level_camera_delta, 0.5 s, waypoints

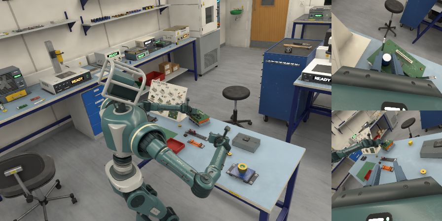R 200 870 1165, -5 31 95, 94 32 -6, 36. L 121 1014 1706, 41 58 70, 86 1 -51, 23. Base. Camera 1883, -6 50 87, 99 12 0

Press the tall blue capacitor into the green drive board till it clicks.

R500500500500500500500 L500502500500500500515 B500500500
